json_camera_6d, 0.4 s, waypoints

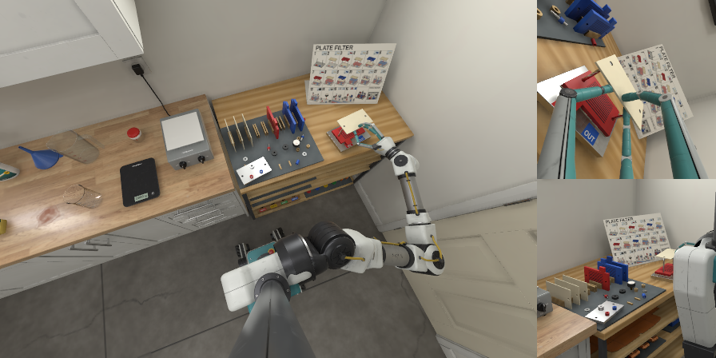R 452 -268 1002, -44 -72 54, 70 -65 -29, 30, tips 0 -29 199, -4 -2 191, -26 15 200. Base. Camera 973, -1 -36 -93
{"arm": {"position": [0.452, -0.268, 1.002], "rotation": [-0.561, -0.255, -0.788, 0.703, -0.649, -0.291], "gripper": 0.030, "thumb": [0.000, -0.029, 0.199], "index": [-0.004, -0.002, 0.191], "middle": [-0.026, 0.015, 0.200]}, "base": [0.000, 0.000, 0.000]}

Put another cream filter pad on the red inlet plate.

{"arm": {"position": [0.452, -0.266, 1.007], "rotation": [-0.561, -0.255, -0.788, 0.703, -0.649, -0.290], "gripper": 0.036, "thumb": [0.000, -0.024, 0.198], "index": [-0.023, -0.013, 0.180], "middle": [-0.012, 0.020, 0.197]}, "base": [0.000, 0.000, 0.000]}
